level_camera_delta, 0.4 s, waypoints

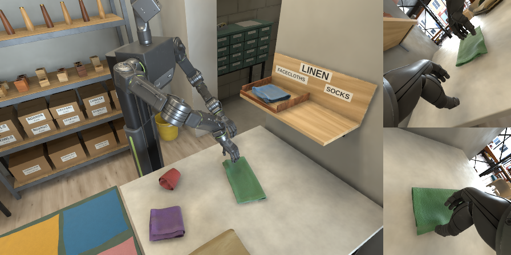R 135 825 870, -8 100 5, 82 10 -56, 47, tips 12 9 105, 18 69 105, 3 69 105, -11 70 102, -23 72 92. L 150 837 1061, 17 96 -21, -61 27 75, 47, tips 13 -9 105, 18 -69 105, 3 -69 105, -11 -70 102, -24 -71 92. Base. Camera 907, -4 58 81, 100 8 0

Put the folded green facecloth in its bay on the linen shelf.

R507532533488518475500t500501500i500500500m500500500l500500500 L505504506500500500501t500500500i500500500m500500500r500500500l500500500 B500500500
